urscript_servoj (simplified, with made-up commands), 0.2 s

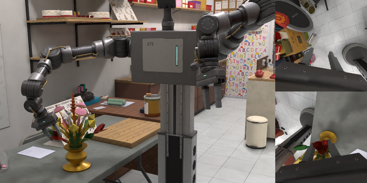R joints 84 51 -121 72 -72 29 83, 417 -469 244, -40 25 -88, 35 -85 -40, 42. L joints 126 40 -126 116 -72 0 -57, 534 343 498, 29 17 -94, -57 -76 -31, 51. Torso joints 927. Base. Camera 1663 580 769, -89 -42 -19, -42 91 -2
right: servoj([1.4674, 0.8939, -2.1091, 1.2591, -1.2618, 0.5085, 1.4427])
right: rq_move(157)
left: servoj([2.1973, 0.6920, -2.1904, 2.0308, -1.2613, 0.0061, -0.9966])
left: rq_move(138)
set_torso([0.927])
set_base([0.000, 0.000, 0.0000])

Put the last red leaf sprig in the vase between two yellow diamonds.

right: servoj([1.4600, 0.9056, -2.1053, 1.2739, -1.2542, 0.4978, 1.4473])
right: rq_move(180)
set_base([0.000, 0.000, 0.0003])
